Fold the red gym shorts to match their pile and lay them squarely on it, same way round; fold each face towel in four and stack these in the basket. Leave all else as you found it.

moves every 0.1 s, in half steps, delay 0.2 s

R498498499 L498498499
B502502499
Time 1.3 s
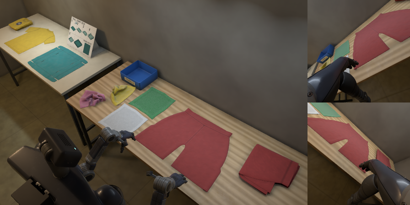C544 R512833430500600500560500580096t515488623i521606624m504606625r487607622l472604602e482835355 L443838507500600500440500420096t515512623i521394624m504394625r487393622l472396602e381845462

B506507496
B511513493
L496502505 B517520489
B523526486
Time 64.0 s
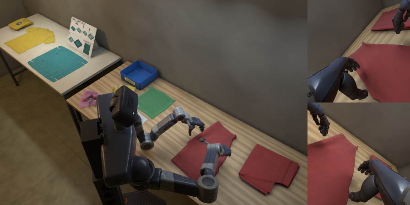C544 R584850489496600504571500571070t515504624i521589625m504589625r487590621l473590609e547775396 L554850537503600495410500457070t514496624i521410625m504411625r488409622l473411609e469849519

R502532516 L492530494500488500500
R501528512500498500500e503518519 L494528495
R500524509e502514516 L494526495
R502522505e501516512 L495522496
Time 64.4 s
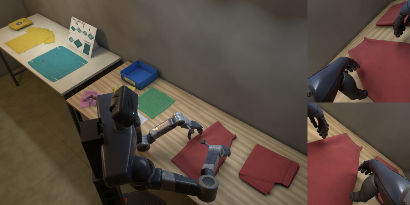C544 R585858493495600504568500573070t515504624i521589625m504589625r487590621l473590609e548780400 L552858536503600494414500448070t514496624i521410625m504411625r488409622l473411609e463850518

R498518504e500514509 L495518496
R499514502e500510509 L497514497500498500500
R500506500 L499508497
hold
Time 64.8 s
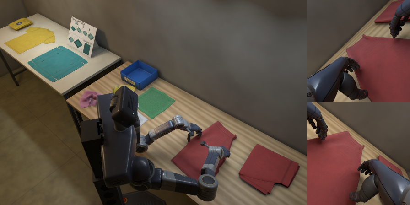C544 R586862494495600504568500573070t515504624i521589625m504589625r487590621l473590609e548783402 L552862535503600494415500448070t514496624i521410625m504411625r488409622l473411609e460850517

hold
hold
R497502501 L498502499
R497508501 L498508499
R497514501 L498514499
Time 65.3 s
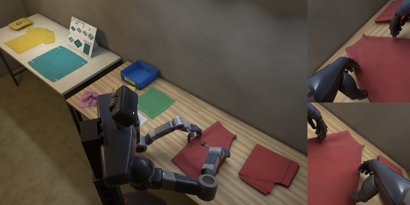C544 R586863494495600504568500573070t515504624i521589625m504589625r487590621l473590609e548783402 L552863535503600494415500448070t514496624i521410625m504411625r488409622l473411609e460850517

R498516499 L500516500
R498518499 L501516498
R498518499 L499518497
R497518501 L499518497
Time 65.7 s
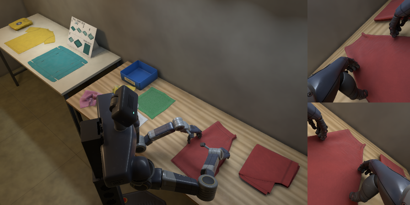C544 R586866494495600504568500573070t515504624i521589625m504589625r487590621l473590609e548786403 L552866535503600494415500448070t514496624i521410625m504411625r488409622l473411609e458850517

R497516501 L498518499
R497512501 L498514499
R497510501 L498510499
hold
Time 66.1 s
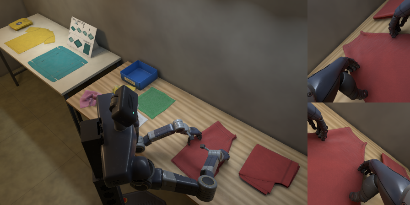C544 R586870494495600504568500573070t515504624i521589625m504589625r487590621l473590609e548788403 L552870534503600494415500448070t514496624i521410625m504411625r488409622l473411609e456851516

R498502499 Lt501500500
L500504500
Rm500501500 Lr500501499
Rm500501501 Lm500499501
hold
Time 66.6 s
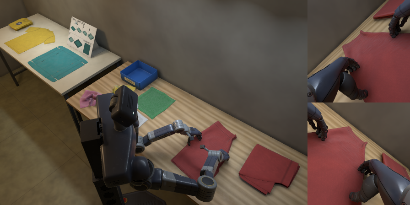C544 R586871494495600505568500573070t515504624i521589625m504589625r487590621l473590609e548789404 L552871534504600495415500448070t515496624i521410625m504411625r488410621l473411609e456851516

Rt500505500i500495500m500496500r500495500l500497500 Lt500495500i500504500m500504501r500505500l500502500
Rt500506500i500494500m500495500r500494500l500496500 L498504499t500494500i500505500m500505500r500506501l500503500
R498504499t500506500i500494500l500497500 Lt500494500i500505500r500506501l499502500
Rt500506500i500494500m500495500r500495500l499501499 Lt500494500i500505500m500505500r500505500l499499499
Ri500494500m500495500r500495500l499503498 Lt500495500i500505500m500505500r500505500l499497498
Rt500506500i500494500r500495500l499503498 Lt500495500i500505500m500505500r500505500l499497498
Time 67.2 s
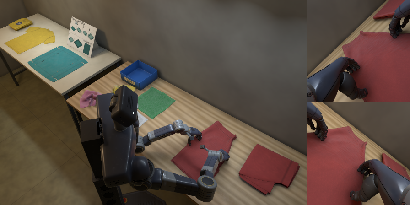C544 R586871494495600505568500573062t515508624i521584625m504586625r487585621l474583611e548789404 L552871534504600495415501448062t515492624i521415625m504414625r488415622l473417611e456851516

Rt500505500i500495500m500495500r500495500l499508498 Lt500495500i500505500m500505500r500505500l499492498
Rt500505500i500495500r500495500 Lt500495500i500505500m500505500r500505500
Rt500505500i500495500m500496500r500495500 Lt500495500i500505500m500505500r500505500
Rt500505500m500496500r500495500 Lt500495500i500505500m500505500r500505500
